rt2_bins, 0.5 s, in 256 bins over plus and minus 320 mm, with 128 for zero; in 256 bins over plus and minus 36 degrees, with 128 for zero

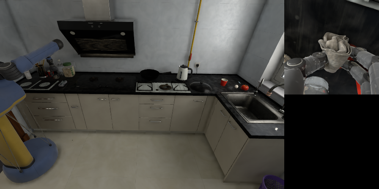R 861 -11 852, 17 4 -98, -28 96 -1, 16, tips 0 -10 176, 15 31 177, -15 25 178. Base. Camera -945 -1507 1754, 85 9 -53, 11 -99 1

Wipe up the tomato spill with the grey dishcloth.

0 127 142 128 128 128 186 254 128 128 128 128 128 128 128 128 128 128 128 128
